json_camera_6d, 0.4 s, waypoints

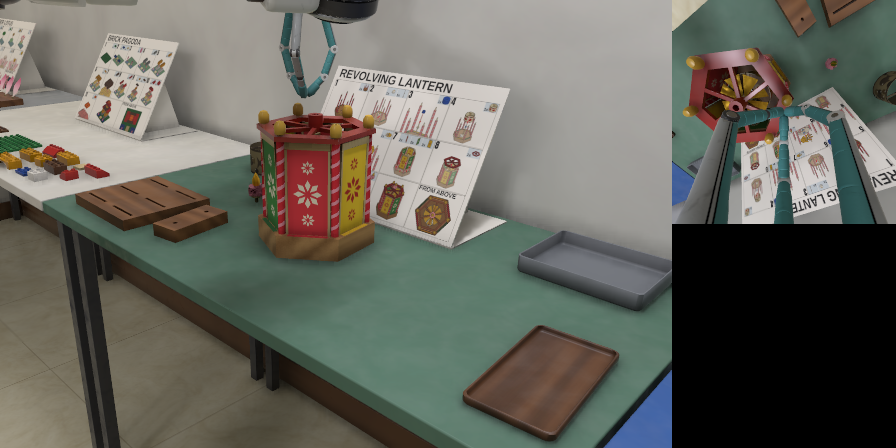R -56 -239 1146, 0 93 36, 24 -35 90, 1, tips 0 -6 200, 6 3 198, -6 3 198. Base. Camera 448, 1 -93 -36
{"arm": {"position": [-0.056, -0.239, 1.146], "rotation": [-0.970, -0.093, 0.226, 0.245, -0.349, 0.904], "gripper": 0.001, "thumb": [0.000, -0.006, 0.200], "index": [0.006, 0.003, 0.198], "middle": [-0.006, 0.003, 0.198]}, "base": [0.000, 0.000, 0.000]}

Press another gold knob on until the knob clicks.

{"arm": {"position": [-0.069, -0.209, 1.158], "rotation": [-0.968, -0.101, 0.229, 0.250, -0.349, 0.903], "gripper": 0.000, "thumb": [0.000, -0.005, 0.199], "index": [0.005, 0.003, 0.198], "middle": [-0.005, 0.003, 0.198]}, "base": [0.000, -0.001, 0.000]}
